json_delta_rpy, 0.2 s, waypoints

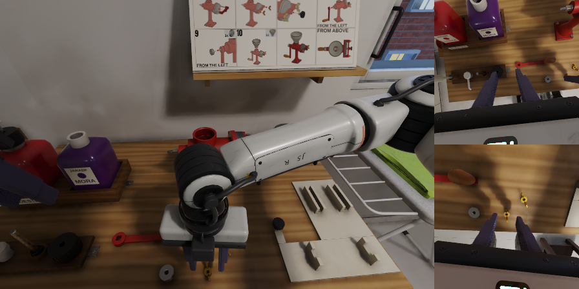R 315 -4 50, 0 1 -100, -13 -99 -1, 45. L 369 267 230, 34 0 -94, 0 -100 0, 44. Base. Head -6 38. Camera 156 -9 478, 79 -8 -61, -10 -100 0

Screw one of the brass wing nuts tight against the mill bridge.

{"right": {"position": {"x": -0.1, "y": 0.0, "z": -19.5}, "rotation": {"roll": -0.3, "pitch": 0.0, "yaw": -0.5}}, "left": {"position": {"x": 0.0, "y": -0.1, "z": -0.1}}, "head": {"pan": 0.0, "tilt": 0.1}}
